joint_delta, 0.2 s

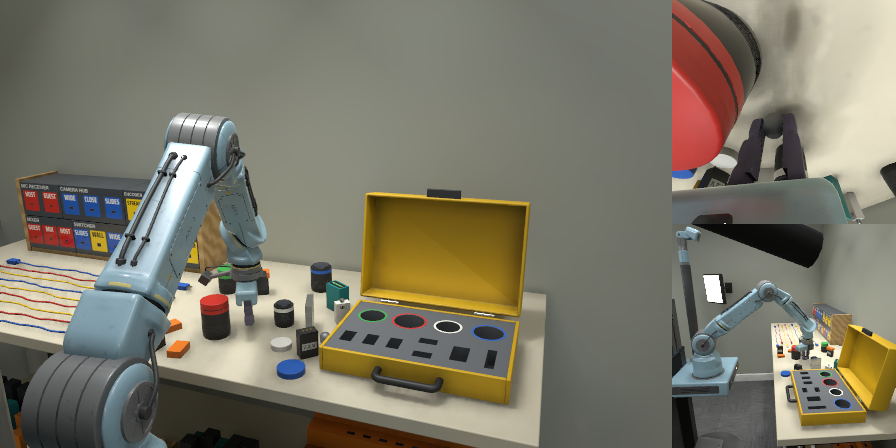R joints -9 47 9 90 -22 50 68, 615 138 26, 0 0 -100, 87 49 0, 21. Torso joints 490. Base. Camera -336 -465 544, 89 37 -27, 38 -93 -2

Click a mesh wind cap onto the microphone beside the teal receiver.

R519476508482488551445479 B500500500
